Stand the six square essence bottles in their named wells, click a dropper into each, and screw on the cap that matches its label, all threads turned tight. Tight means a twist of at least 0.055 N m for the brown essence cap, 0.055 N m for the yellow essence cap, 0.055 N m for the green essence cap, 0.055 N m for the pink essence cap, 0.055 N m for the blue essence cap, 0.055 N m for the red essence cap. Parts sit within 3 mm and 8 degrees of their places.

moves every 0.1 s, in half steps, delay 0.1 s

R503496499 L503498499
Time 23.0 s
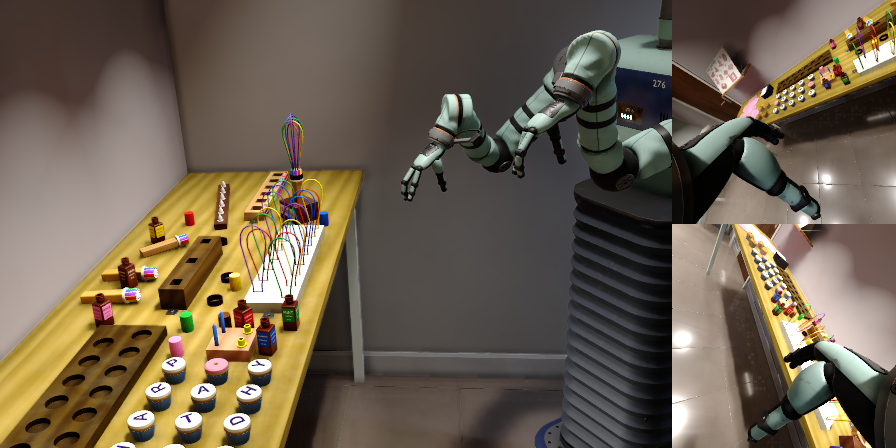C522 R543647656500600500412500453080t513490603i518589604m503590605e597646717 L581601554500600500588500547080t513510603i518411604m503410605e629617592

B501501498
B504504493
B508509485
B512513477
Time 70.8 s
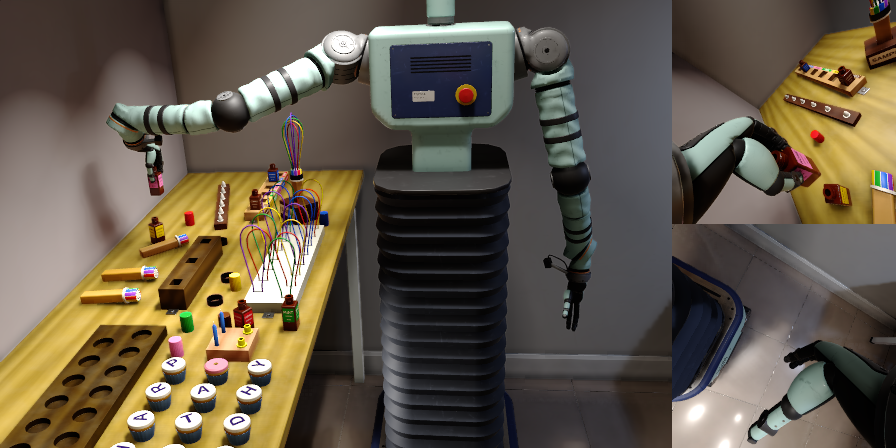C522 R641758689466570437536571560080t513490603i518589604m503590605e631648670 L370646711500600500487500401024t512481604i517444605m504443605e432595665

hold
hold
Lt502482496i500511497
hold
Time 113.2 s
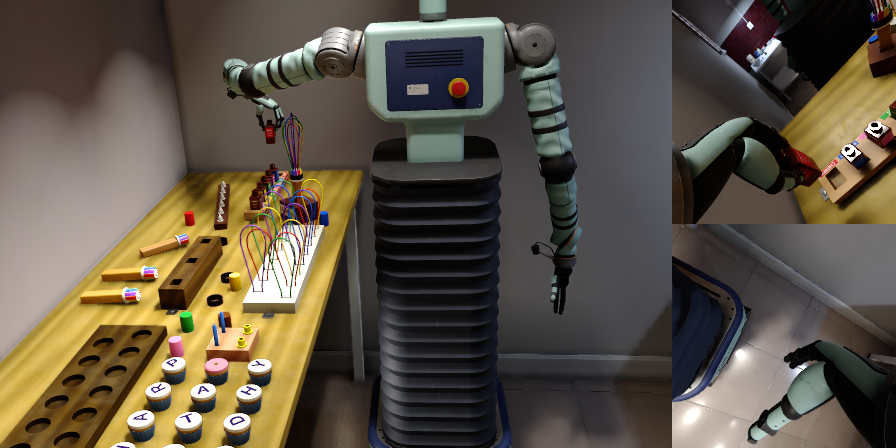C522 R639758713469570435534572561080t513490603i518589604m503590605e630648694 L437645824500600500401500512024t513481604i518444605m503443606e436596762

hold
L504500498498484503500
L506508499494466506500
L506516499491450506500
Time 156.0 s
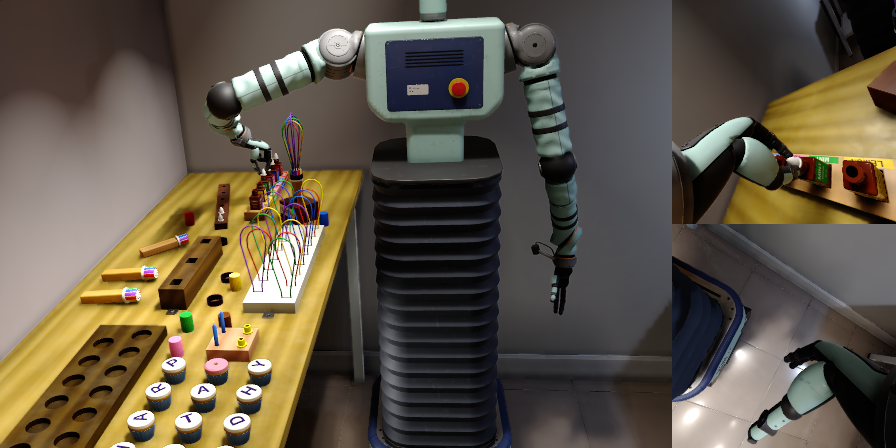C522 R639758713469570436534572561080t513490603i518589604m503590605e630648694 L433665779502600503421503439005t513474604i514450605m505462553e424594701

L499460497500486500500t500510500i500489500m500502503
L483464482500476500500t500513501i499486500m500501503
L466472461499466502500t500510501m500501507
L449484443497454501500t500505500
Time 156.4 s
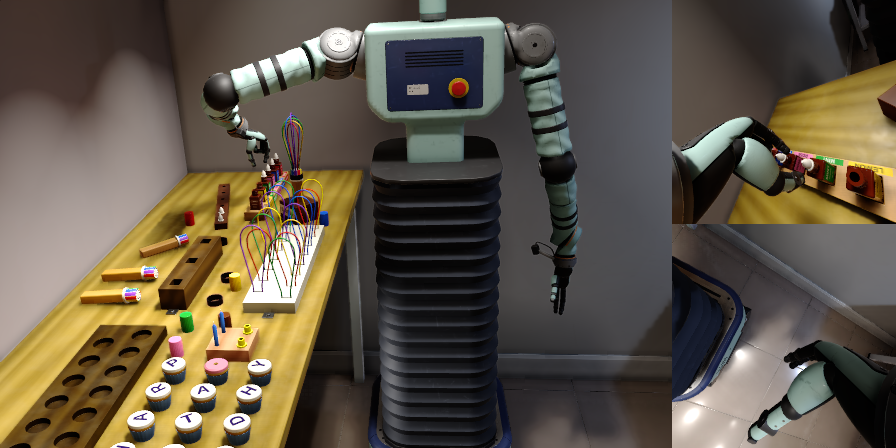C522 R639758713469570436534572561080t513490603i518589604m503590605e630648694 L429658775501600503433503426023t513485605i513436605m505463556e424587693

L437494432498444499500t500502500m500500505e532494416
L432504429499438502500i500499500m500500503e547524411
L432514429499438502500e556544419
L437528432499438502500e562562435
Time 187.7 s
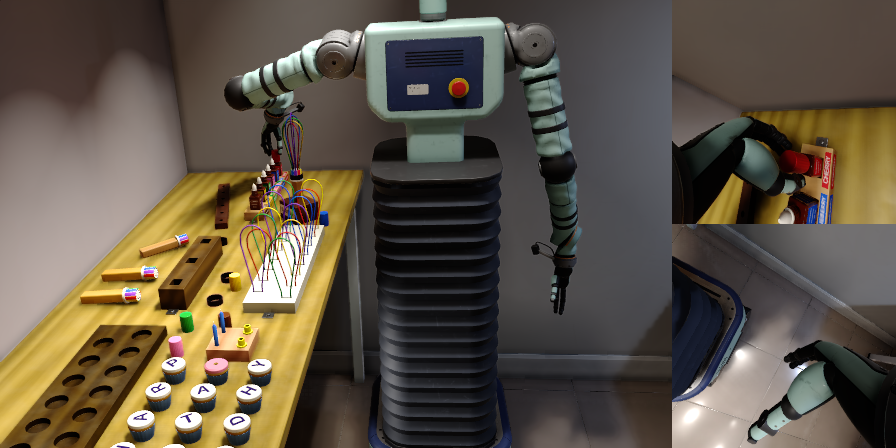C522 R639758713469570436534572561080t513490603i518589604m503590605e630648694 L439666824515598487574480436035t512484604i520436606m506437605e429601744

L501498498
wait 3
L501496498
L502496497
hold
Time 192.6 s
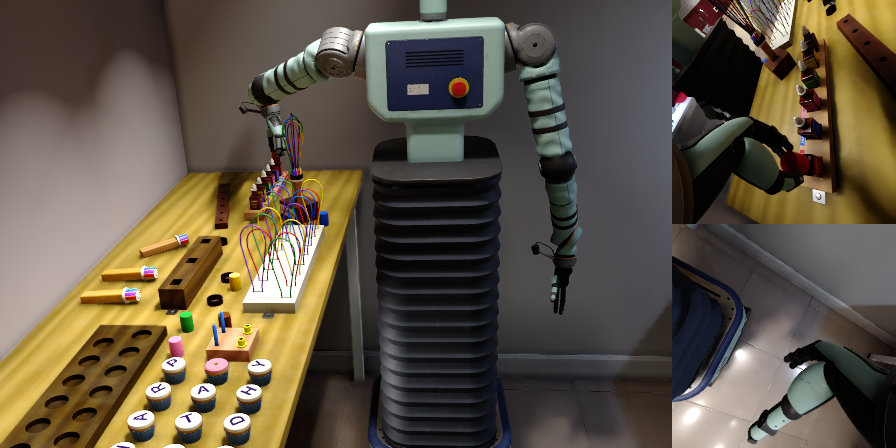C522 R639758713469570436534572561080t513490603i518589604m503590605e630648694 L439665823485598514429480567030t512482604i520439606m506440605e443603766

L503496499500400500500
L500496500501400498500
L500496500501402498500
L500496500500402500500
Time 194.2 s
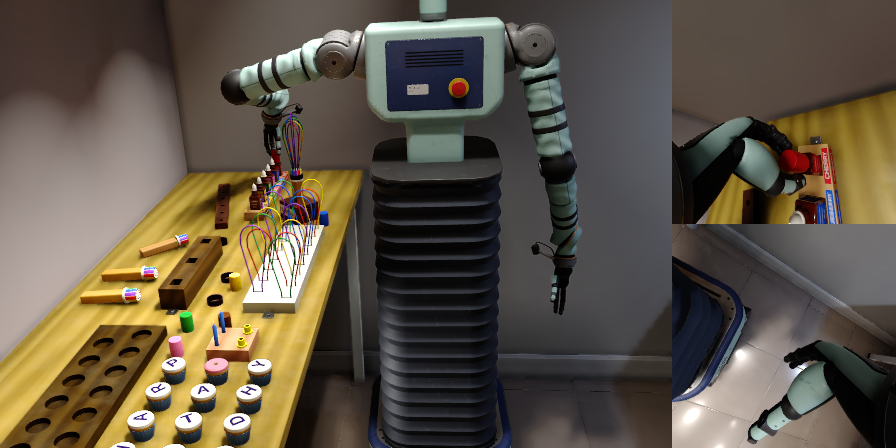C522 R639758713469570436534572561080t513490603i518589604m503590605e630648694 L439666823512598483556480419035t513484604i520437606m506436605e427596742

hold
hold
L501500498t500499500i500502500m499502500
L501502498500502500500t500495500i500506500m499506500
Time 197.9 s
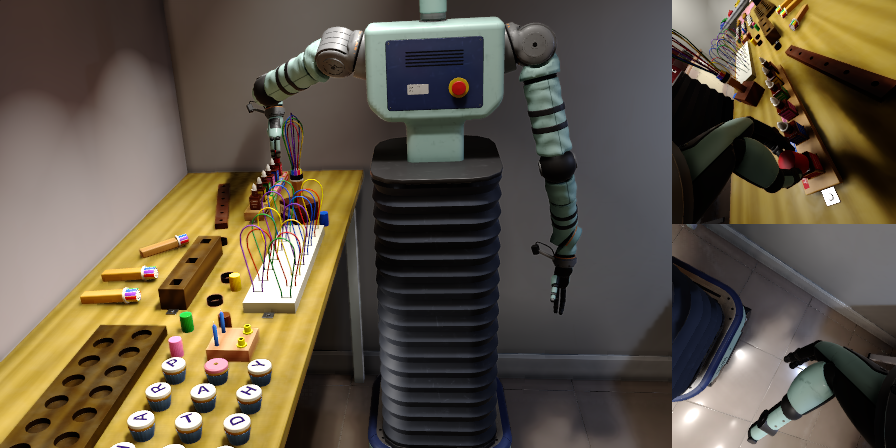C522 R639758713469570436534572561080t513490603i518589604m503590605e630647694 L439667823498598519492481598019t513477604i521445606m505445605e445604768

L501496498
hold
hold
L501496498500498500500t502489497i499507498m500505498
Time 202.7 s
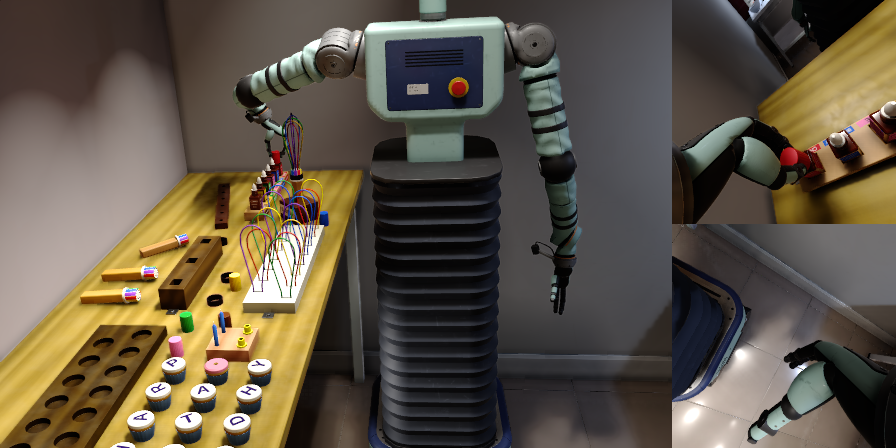C522 R639758713469570435534572561080t513490603i518589604m503590605e630647694 L440667824481598499402481493019t519476604i520444605m505446604e435602756

hold
L501496496t490489496m501503499
Lt494492498i500506499m501503499
Lt498497500i500502500m500501500
Lt501500500i500499500m500499500
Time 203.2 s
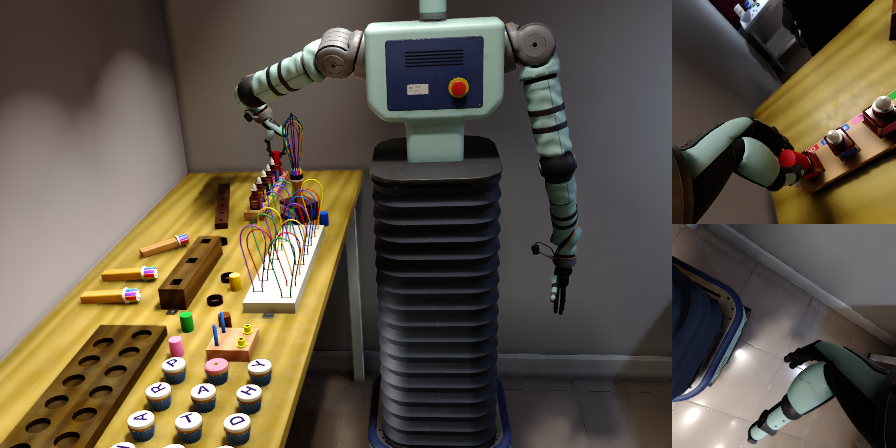C522 R639758713469570436534572561080t513490603i518589604m503590605e630647694 L440667823481598499402481494019t518477604i520444606m504445605e436602757

Lt500501500i500498500
Lt499502500i500498500m500498500
Lt499502500i500498500m500497500
L501496498t498506500i500495500m500493500
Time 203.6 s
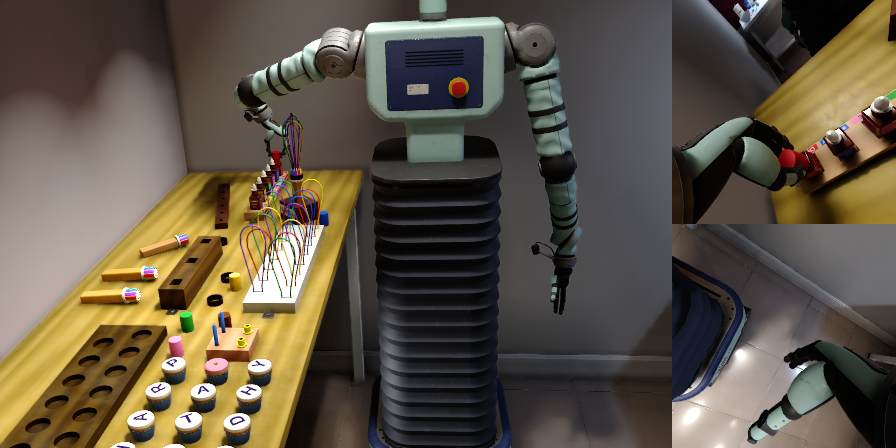C522 R639758713469570436534572561080t513490603i518589604m503590605e630647694 L439667823481598499402480495023t518479604i520442606m504444605e436602757

Lt497511500i500490500m500488501
Lt496513500i500488500m501487501
hold
Lt497506500
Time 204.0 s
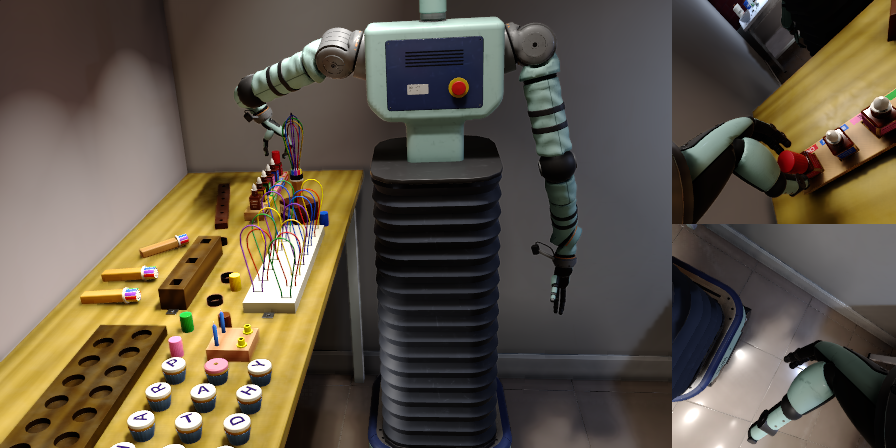C522 R639758713469570436534572561080t513490603i518589604m503590605e630647694 L439667823480598499402480495046t515489605i520431606m505431606e436602757

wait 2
Lm500499500
hold
L501492498
L501486498
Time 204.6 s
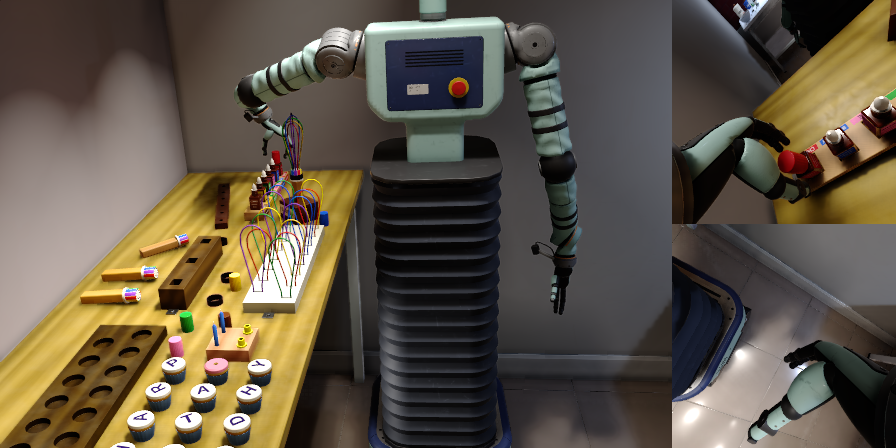C522 R639758713469570436534572561080t513490603i518589604m503590605e630647694 L439667823480598499402480495053t513494605i520428606m505428605e435602757

L501480498
L503474499
L503470499
L501464498
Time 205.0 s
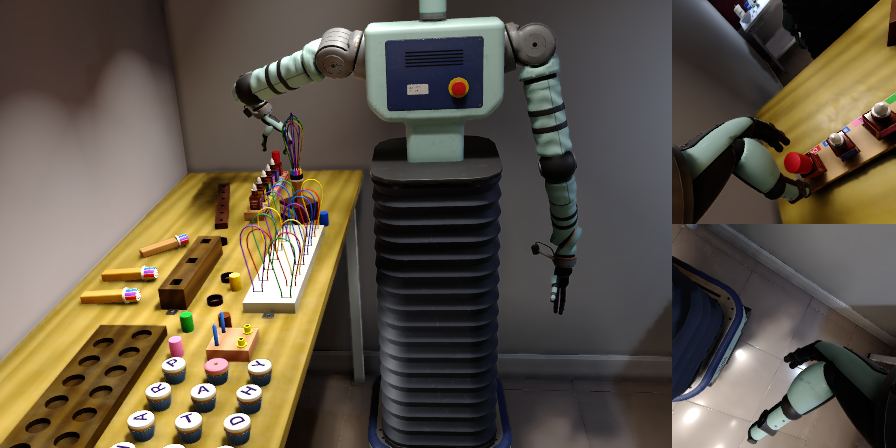C522 R639758713469570436534572561080t513490603i518589604m503590605e630647694 L439662823480598499402480495053t513494605i520428606m505428605e434599756

L502450497501500496500
L501434496501500488500
L503418492502500487500
L507406486501500488500
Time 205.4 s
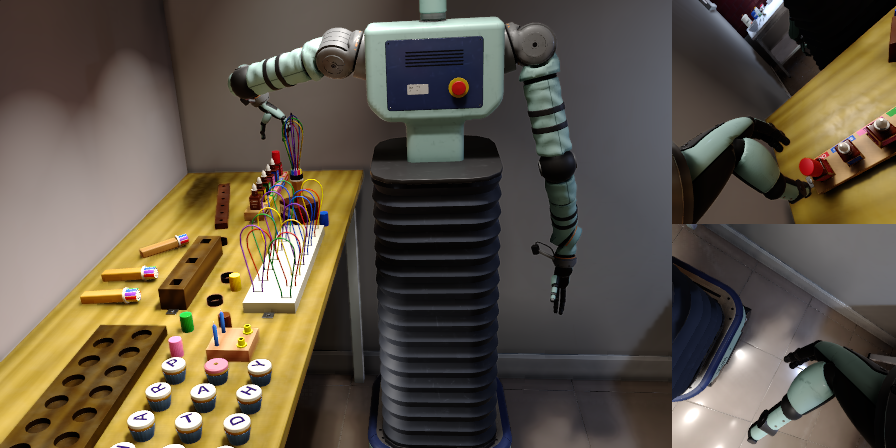C522 R639758713469570436534572561080t513490603i518589604m503590605e630647694 L440648823487599500401487494053t513494605i520428606m505428605e431593754

L514414471499500487500
L520434463500500486500
L518464462500500486500
L515492469499500487500
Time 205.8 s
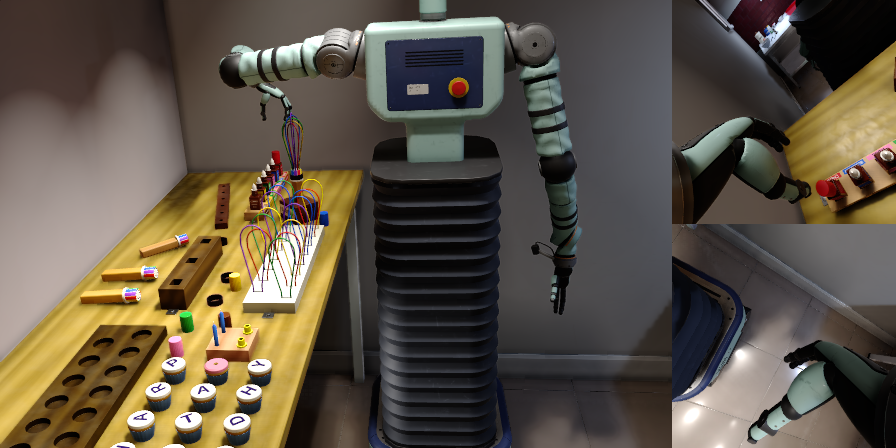C522 R639758713469570436534572561080t513490603i518589604m503590605e630647694 L443635816496600500400496494053t513494605i520428606m505428605e426585746

L509500482500500493500
hold
hold
L503498499
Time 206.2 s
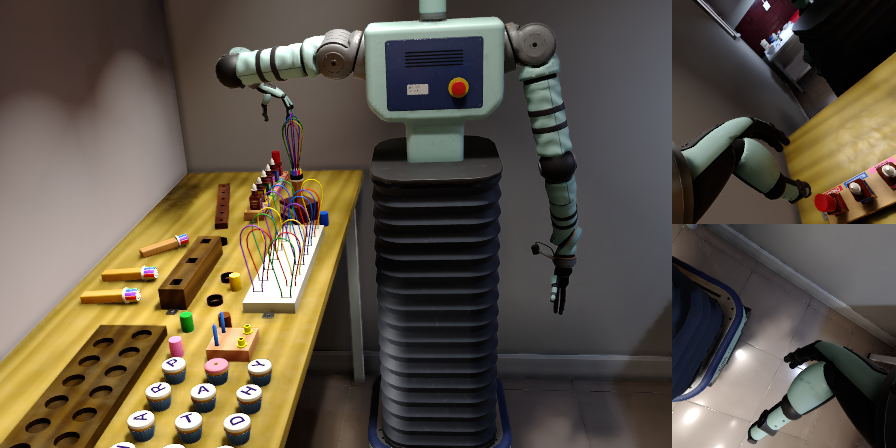C522 R639758713469570436534572561080t513490603i518589604m503590605e630647694 L444635814499600500400499494053t513494605i520428606m505428605e425585744

hold
hold
B500499503
B499497512
B498494524
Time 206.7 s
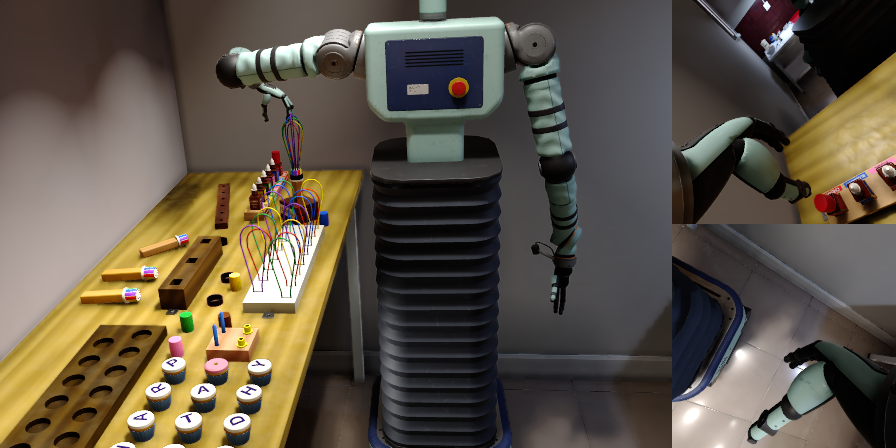C522 R639758713469570435533572561080t513490603i518589604m503590605e631647695 L444635813500600500400500494053t513494605i520428606m505428605e425585742

B498490536
B498487546
L505494496500500500500 B497484556
B497482564
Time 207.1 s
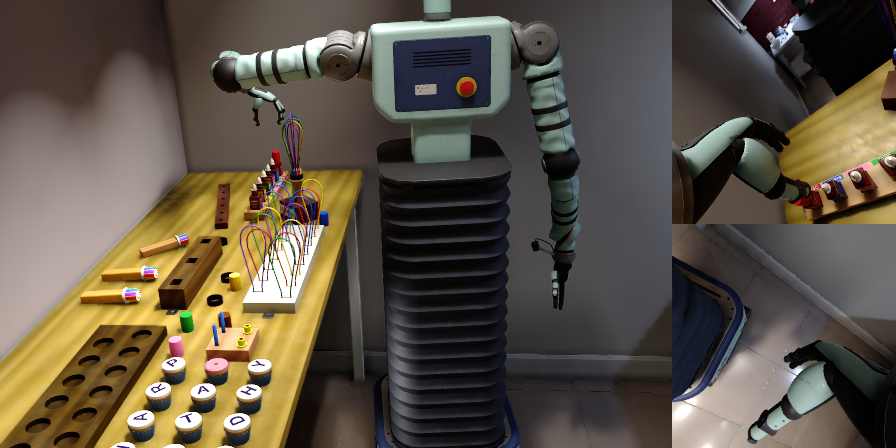C522 R642758721476570433527572564080t513490603i518589604m503590605e635647701 L437635800500600500401500484053t513494605i520428606m505428605e426585729

B497481570
L502498501 B497480573
B496479575
B496480574
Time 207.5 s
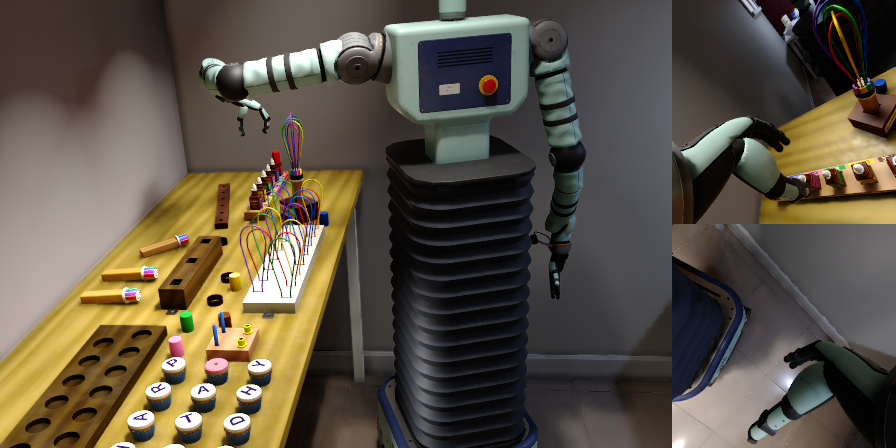C522 R646758737491570429513572569080t513490603i518589604m503590605e643647716 L429635771500600500407500463053t513494605i520428606m505428605e432585699

B497481570
B497482564
B497484557
B498487549
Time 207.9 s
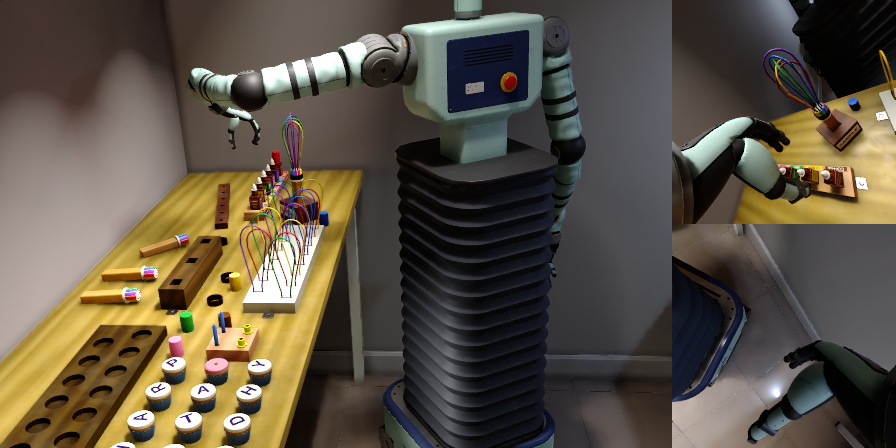C522 R646758755508570429496572570080t513490603i518589604m503590605e648647736 L427635738500600500418500442053t513494605i520428606m505428605e449585666

B498490538
B498493526
B499496514
B498496505
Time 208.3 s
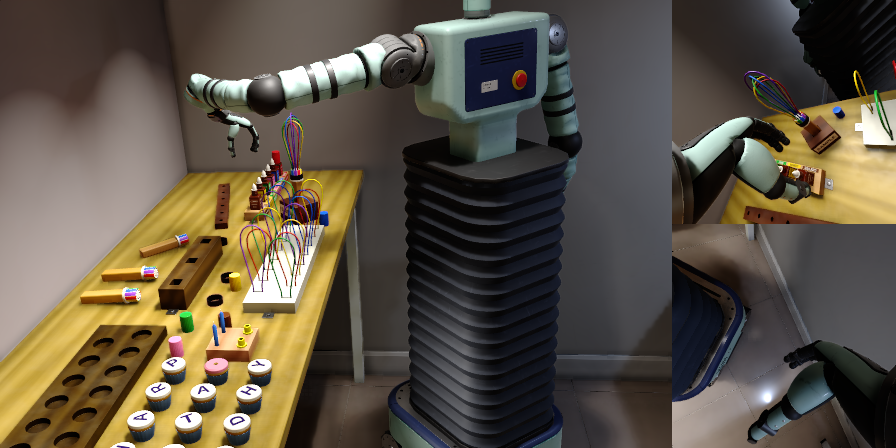C522 R644758764515570430489572569080t513490603i518589604m503590605e649647744 L429635723500600500425500434053t513494605i520428606m505428605e456585656

B491488504
B482476508
B474465512
B469458515
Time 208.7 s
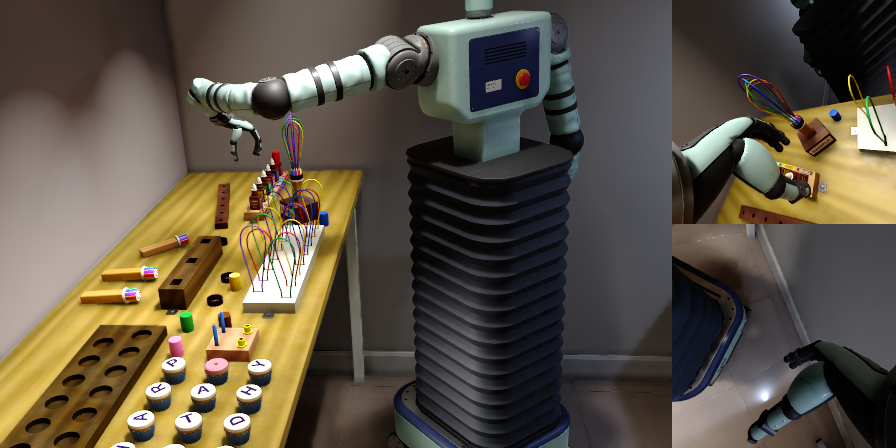C522 R649758764517570430489572569080t513490603i518589604m503590605e655647744 L432637720501600499426500433053t513494605i520428606m505428605e464585653

B468456516
B470459514
B475466512
B482475509
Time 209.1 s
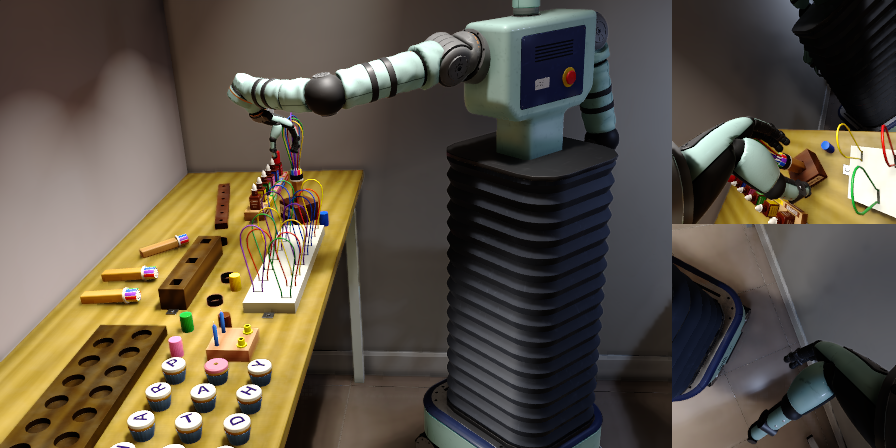C522 R674759766519570431484571568080t513490603i518589604m503590605e680647746 L462634711499600500429499429053t513494605i520428606m505428605e494585646

B491488505
hold
hold
hold
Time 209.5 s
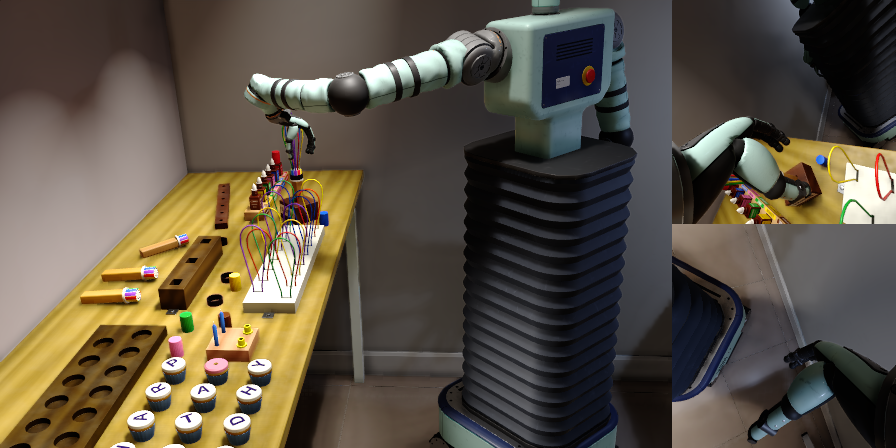C522 R678759767520570431483572568080t513490603i518589604m503590605e684647747 L467635709500600500430499428053t513494605i520428606m505428605e499585645

hold
hold
hold
hold
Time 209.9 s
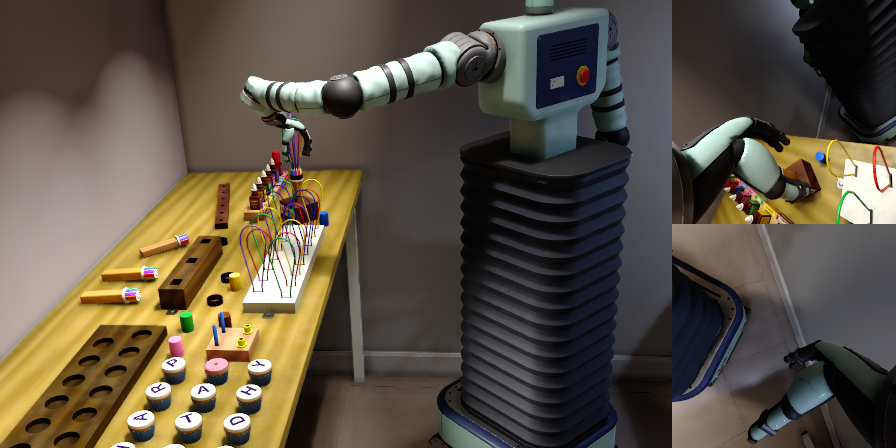C522 R678758767521570431483572568080t513490603i518589604m503590605e684647747 L466635709500600500430500428053t513494605i520428606m505428605e499585645

hold
hold
L512500496499482502500
L529498488496464502500
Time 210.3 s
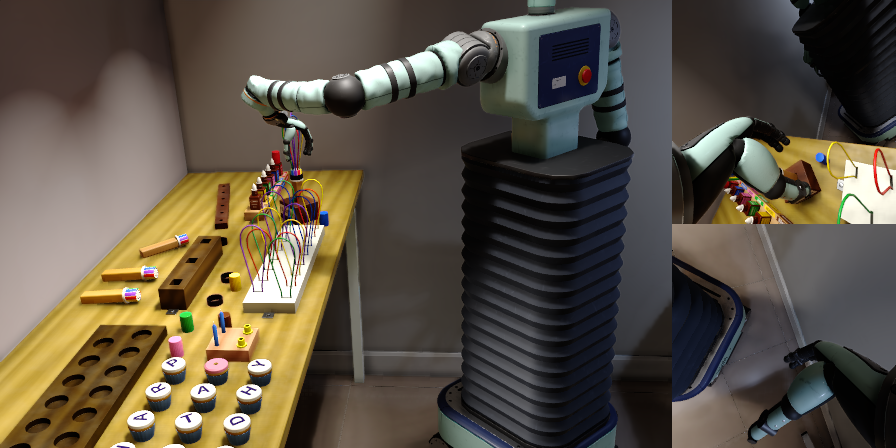C522 R678758767521570431484572568080t513490603i518589604m503590605e684647747 L466635709500600500430500428053t513494605i520428606m505428605e499585645

L546498478496448502500
L556500473496436502500
L564504473496438502500e547426435
L567508475497444501500e551470438
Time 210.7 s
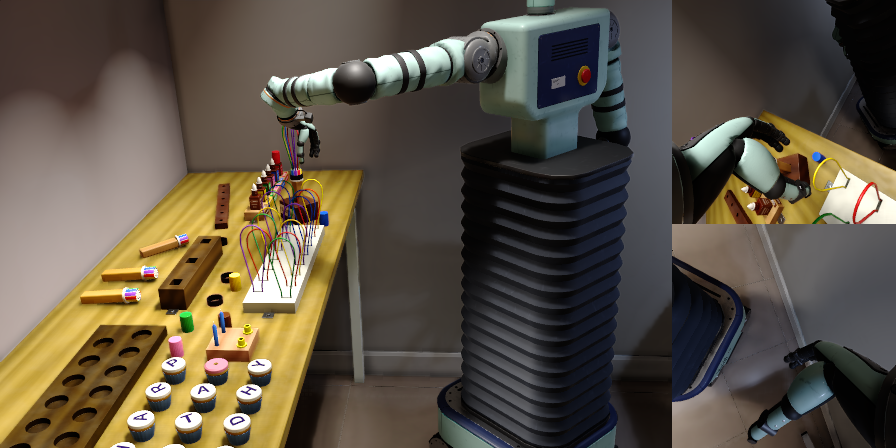C522 R678758767521570431483572568080t513490603i518589604m503590605e684648747 L476636704498600495468495405053t513494605i520428606m505428605e508569627

L570510474496444499500e555494435
L577512474494438498500e558512438
L575518485494430498500e549530451
L548532518496426499500e503524495
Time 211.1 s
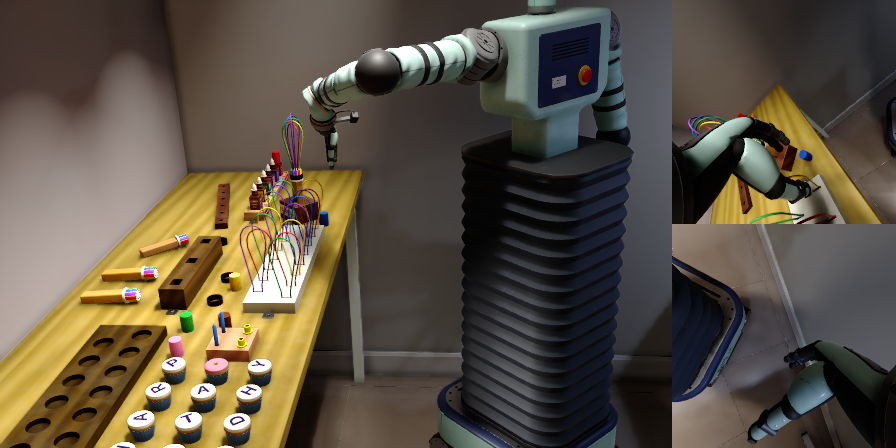C522 R678758767521570431483572568080t513490603i518589604m503590605e684648746 L492640698502600491513491401053t513494605i520428606m505428605e520571615

L516542549497426498500e456520541
Re497496505 L478544562497428498500e442546562
L453546565497428498500e452592562
L444548563497428498500e465620571
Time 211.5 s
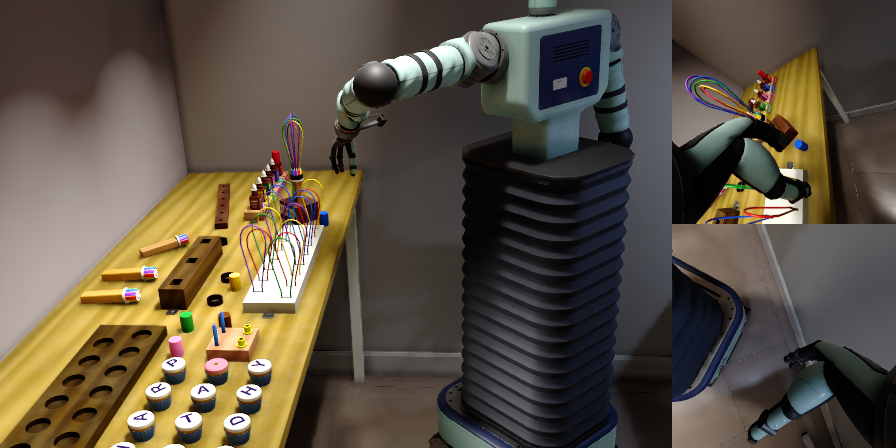C522 R678758767521570432483571568080t513490603i518589604m503590605e684648746 L495648706507599491558489419053t513494605i520428606m505428605e512577622

L448556557496428495500
L455560550498428496500
L461568544497428498500
L470572531498428496500
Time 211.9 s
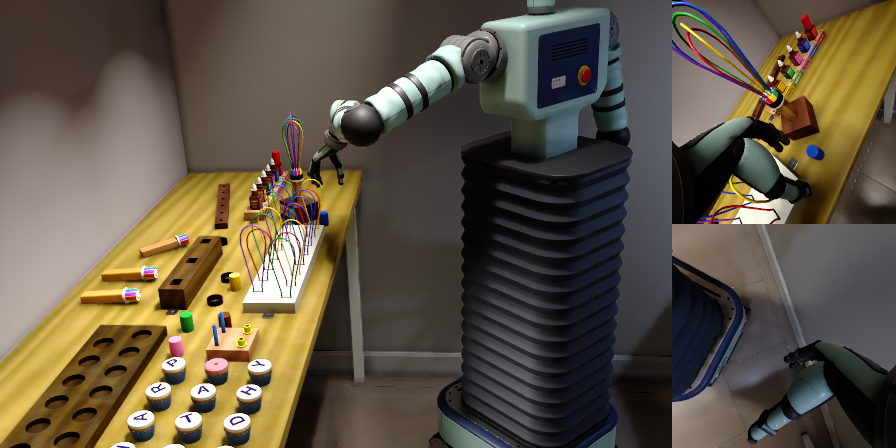C522 R678758767521570431483572568080t513490603i518589604m503590605e684647747 L482662721515599496594485468053t513494605i520428606m505428605e507608644

L480568520498432496500
L489554509498446496500
L497536501501464496500
L499518497499482497500
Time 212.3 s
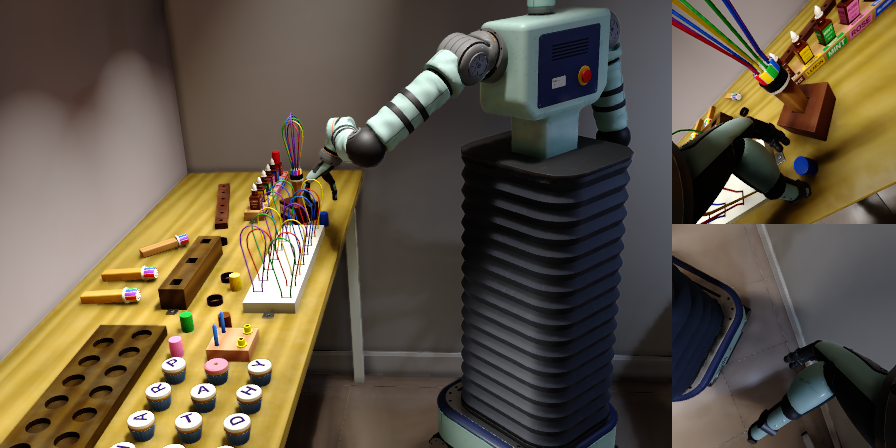C522 R678758767521570431484572568080t513490603i518589604m503590605e684647747 L479675725519598502598481509053t513494605i520428606m505428605e509618653

hold
hold
hold
hold
L501500498m500501500
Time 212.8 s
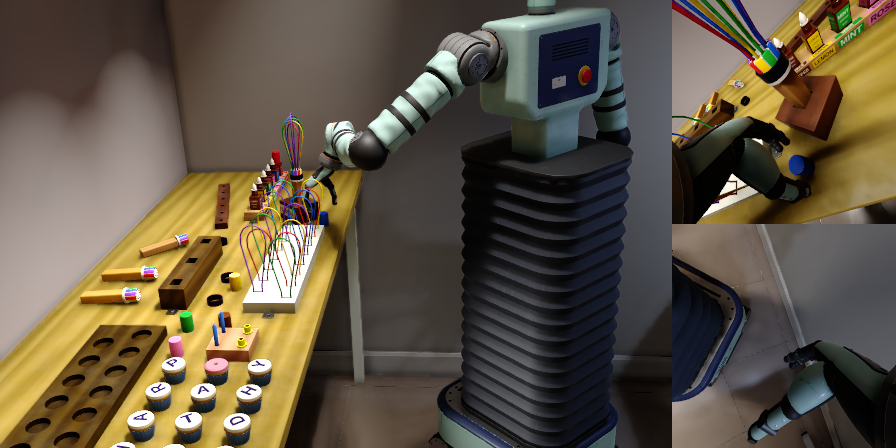C522 R678758767521570431483572568080t513490603i518589604m503590605e684647747 L479677725520598503597480517053t513494605i520428606m505428605e510620655

L501512496t500494500i500505500m500506500
L502522494t500488500i500511500m500512500
L502526497i500511500m500512500
L503524499t500489500i500512500m500512500
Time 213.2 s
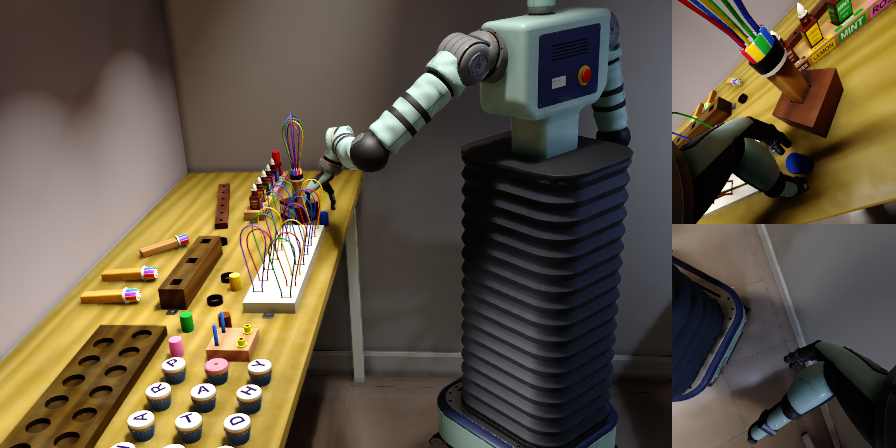C522 R678758767521570431483572568080t513490603i518589604m503590605e684647747 L479682724520598503597480517034t513485605i520437606m505438606e511621655

L501514498t500491500i500506500m500506500
L500504500t500497500i500506500m500505500
L500500500t500496500
Lt500496499i499504499m500503499
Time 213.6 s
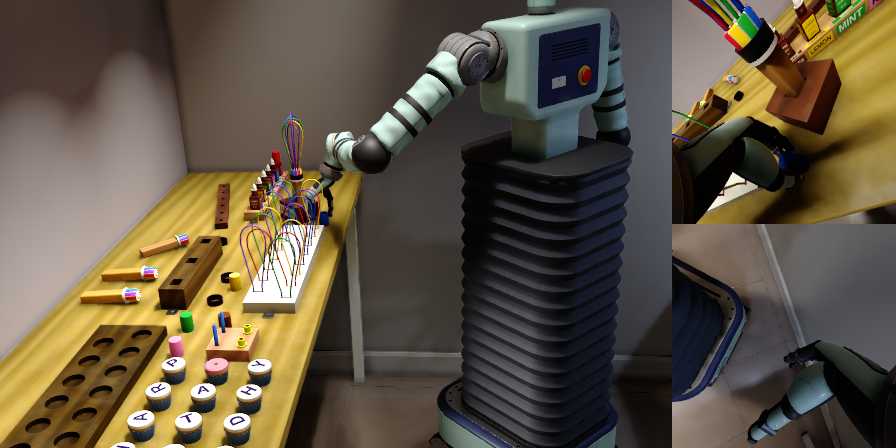C522 R678758767521570431483572568080t513490603i518589604m503590605e684647747 L479684724520598503597480517022t513479605i520445606m505445606e512622655

L501496498t501490497i499505498m500504498
L501492498t501487496i499506498m500505497
L502480501m500505498
L502464501502502501500
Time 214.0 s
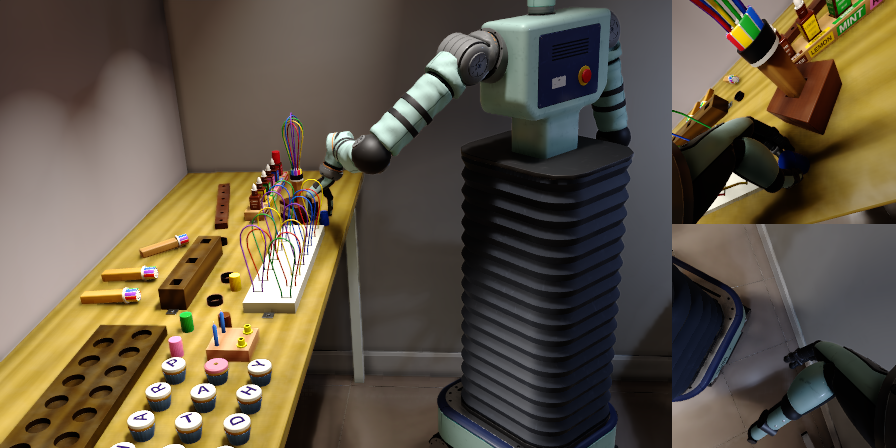C522 R678758767521570431483572568080t513490603i518589604m503590605e684647747 L479683724520598503597480517019t513477604i520445605m505446605e512621655

L502448501499514504500m500506498
L503436499499532509500i499507498
L504420498501548510500
L506408494501560510500
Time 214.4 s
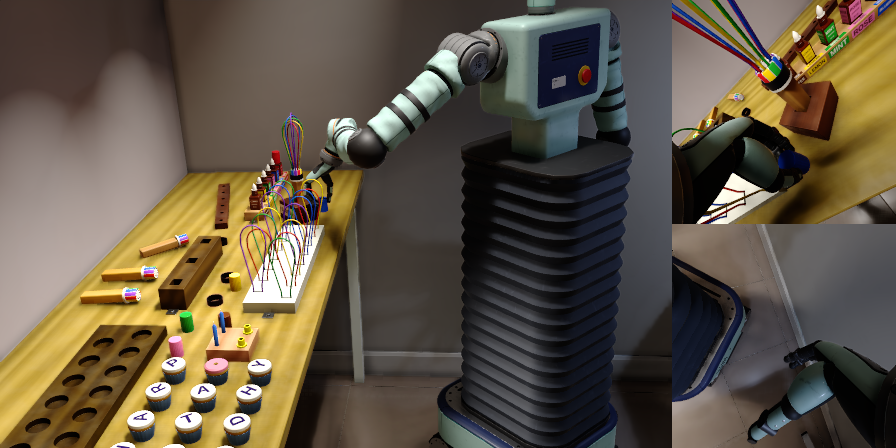C522 R678758767521570431483572568080t513490603i518589604m503590605e684647747 L479671724515599500599485500019t513477604i520445605m505446605e510617651

L508404491502564508500
L510406485503566509500
L515416474506566509500
L522434467504562508500
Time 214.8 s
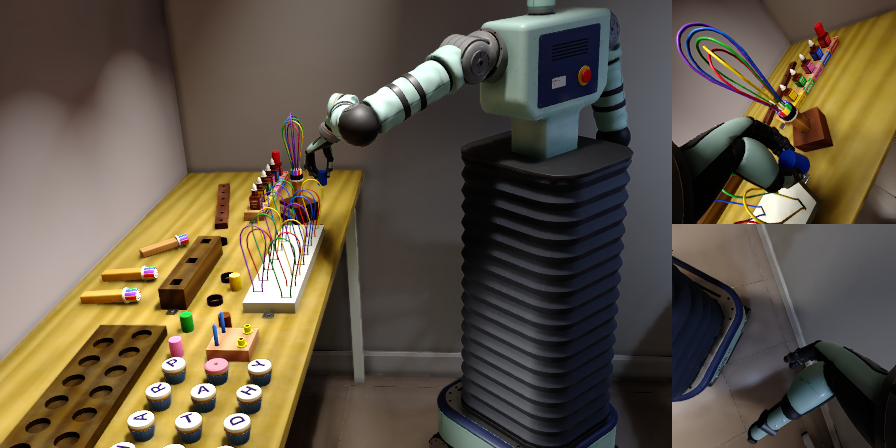C522 R678758767521570431483572568080t513490603i518589604m503590605e684647747 L481649720505600497585494447019t513477604i520445605m505446605e506594635

L521464468506548509500
L517490475508534506500
L510498485505518503500
hold
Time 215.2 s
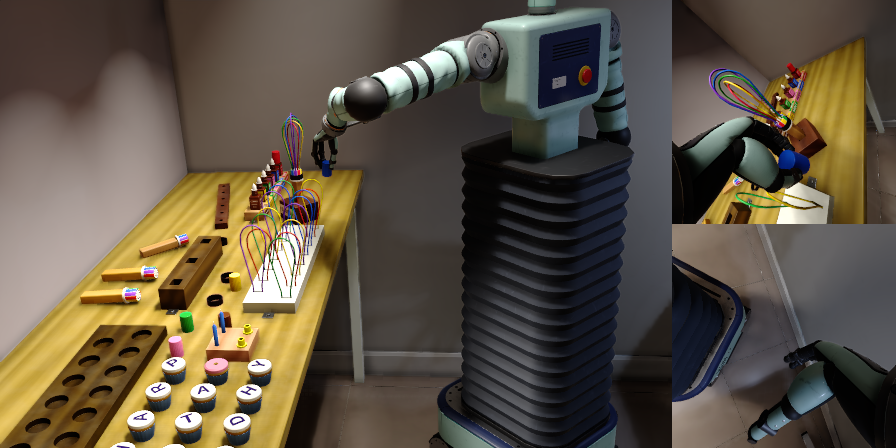C522 R678758767521570431483571568080t513490603i518589604m503590605e684647747 L484645714500600501568501426019t513477604i520445605m505446605e510583626

hold
hold
hold
hold
B500500496
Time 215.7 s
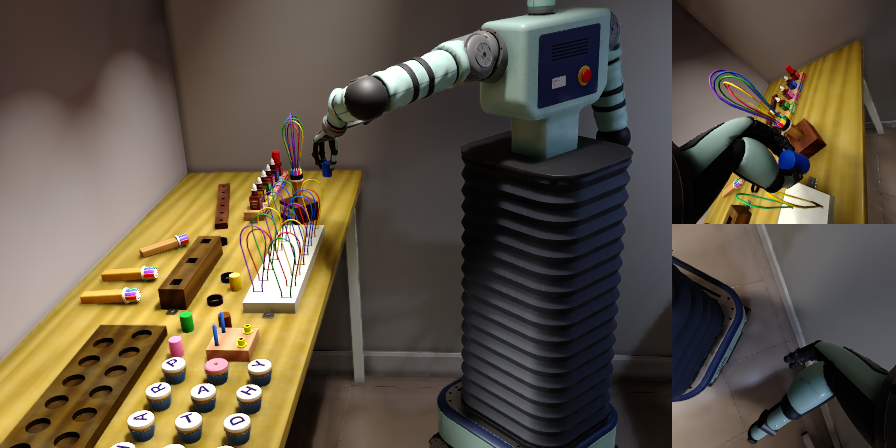C522 R678758767521570431483572568080t513490603i518589604m503590605e684647747 L484645715500600500568500426019t513477604i520445605m505446605e510583626

B501499483
B501497466
B502496452
B503495442
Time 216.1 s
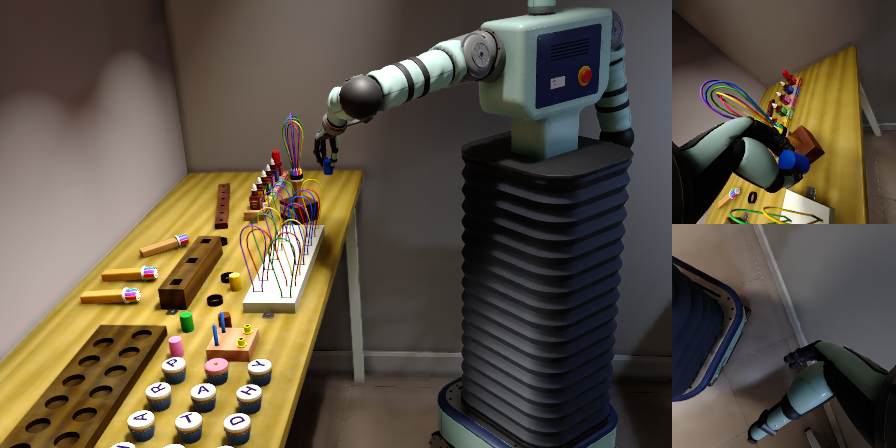C522 R681758764517570431487571569080t513490603i518589604m503590605e686647744 L485645722500600501564501423019t513477604i520445605m505446605e506583632

B503495438
B502495439
B502495445
B502496456
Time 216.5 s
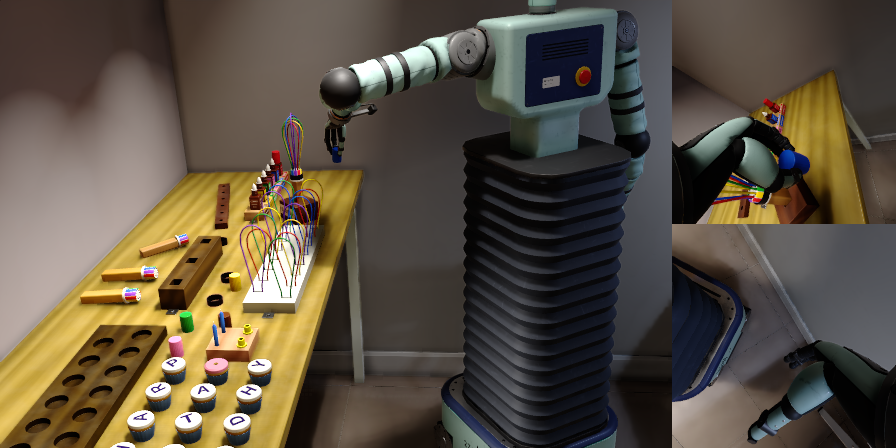C522 R692758754504570428500572570080t513490603i518589604m503590605e693647733 L491645749500600500548500412019t513477604i520445605m505446605e496583657

B501498473
B501500489
B504506494
B509516489
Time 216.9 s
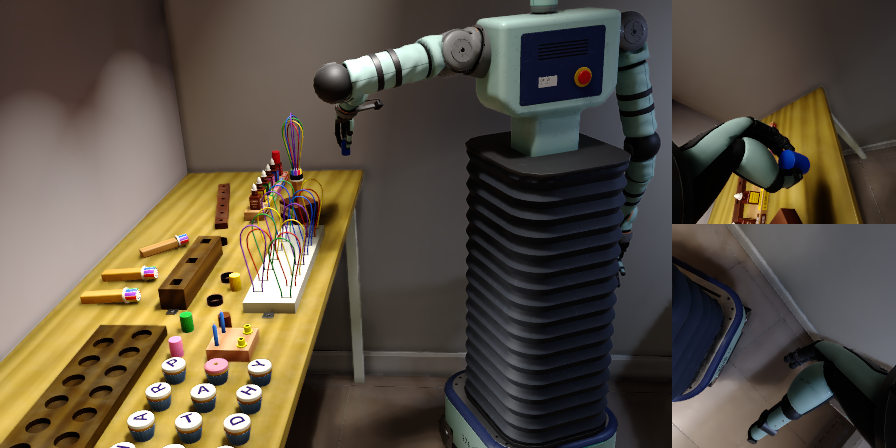C522 R697758748497570428506572570080t513490603i518589604m503590605e696647727 L497645762500600500540500408019t513477604i520445605m505446605e492583669

B514527480
B520536473
B525543467
B528549463
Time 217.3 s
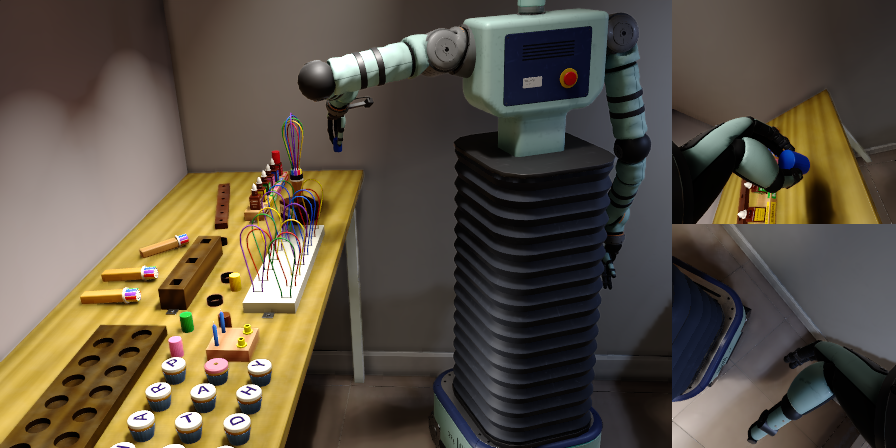C522 R687759746493570429510571569080t513490603i518589604m503590605e684647725 L489645770499600501535501406019t513477604i520445605m505446605e478583679

B531553459
B532553458
B531553458
B529551460
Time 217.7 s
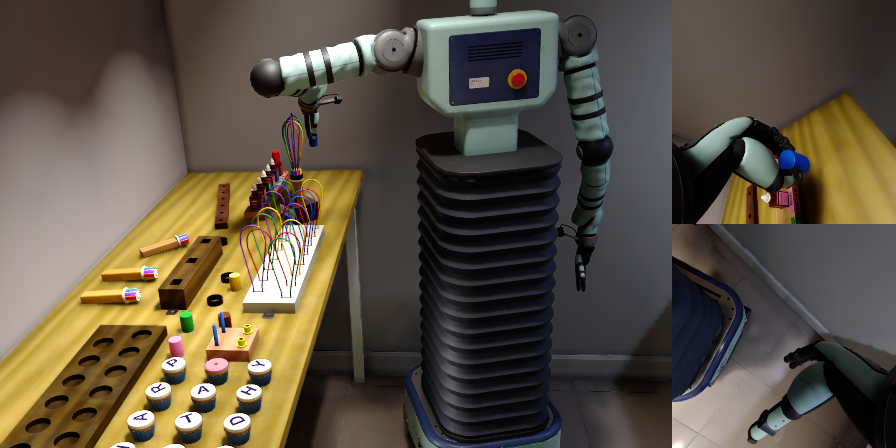C522 R662758744483570430520571567080t513490603i518589604m503590605e654647724 L468646796500600501521501402019t513477604i520445605m505446605e443583710

B527546464
B523540469
Lt502489497 B518532476
B512522483
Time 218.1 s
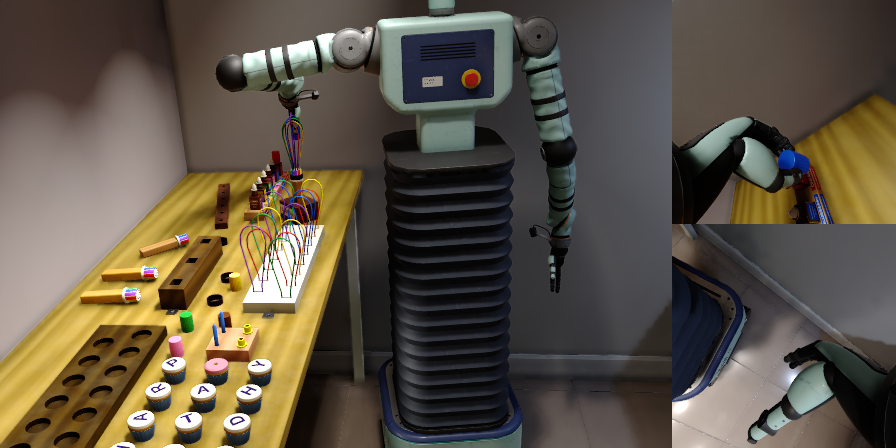C522 R645758745477570432527572565080t513490603i518589604m503590605e639647725 L457646816500600500512500401019t513477604i520445605m505446605e427583729

B507511491
hold
hold
hold
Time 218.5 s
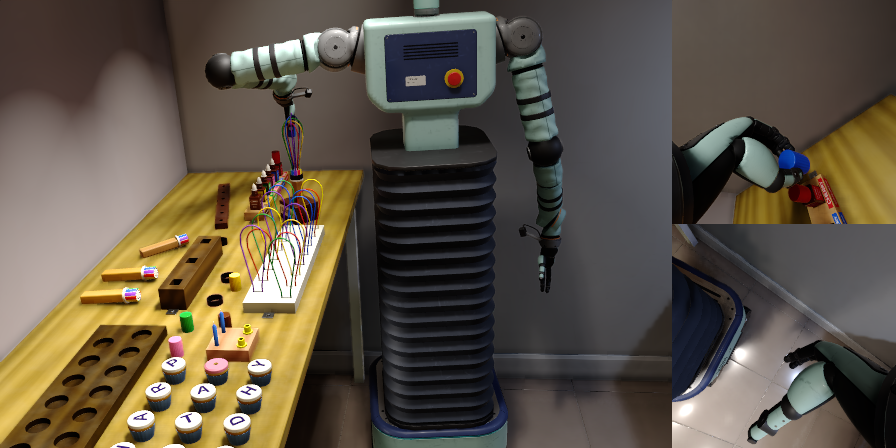C522 R640758746474570433528572564080t513490603i518589604m503590605e632647726 L454645823500600500509500400019t514477604i520445605m505446605e421583736

hold
hold
hold
hold
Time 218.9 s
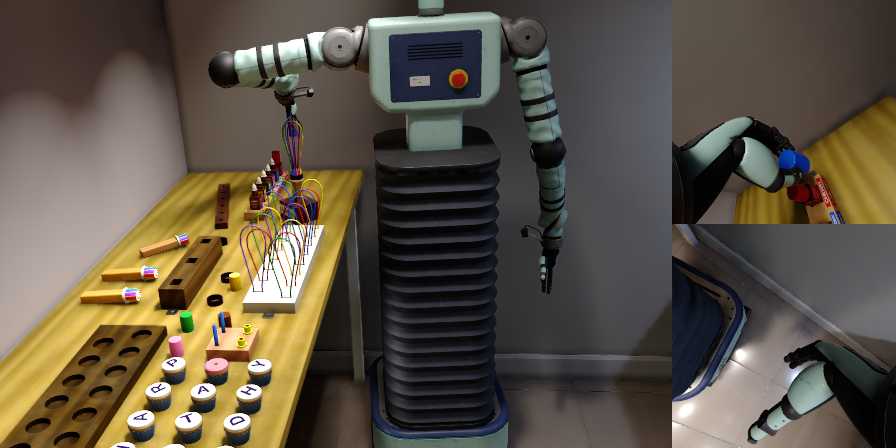C522 R640758745475570433528572564080t513490603i518589604m503590605e632647726 L454645822500600500509500400019t514477604i520445605m505446605e421583736

hold
hold
L492496490496488499500
L476498479488474499500
